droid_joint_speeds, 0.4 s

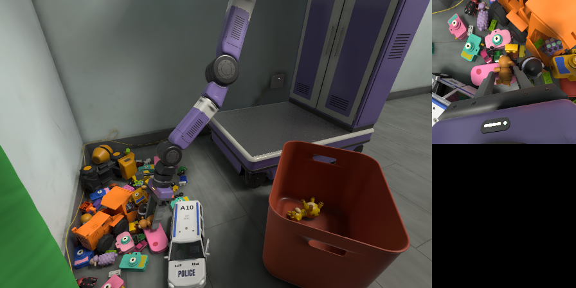R joints -51 28 57 32 -18 -28 -7, 789 280 45, 37 21 -90, 27 -96 -11, 50. Torso joints 21. Camera 782 850 690, -33 -79 -52, -92 38 1

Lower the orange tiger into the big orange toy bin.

[0.00, 0.00, 0.00, 0.01, 0.00, -0.02, 0.01, 0.90, 0.000]
